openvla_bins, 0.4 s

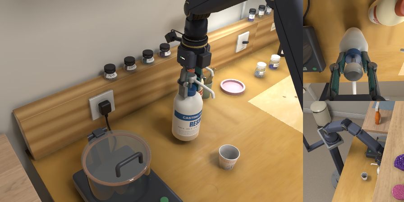R 107 -35 792, 0 78 62, 79 -39 48, 37. Camera 665, -1 -79 -62

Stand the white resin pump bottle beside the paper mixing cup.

171 154 113 128 128 128 0
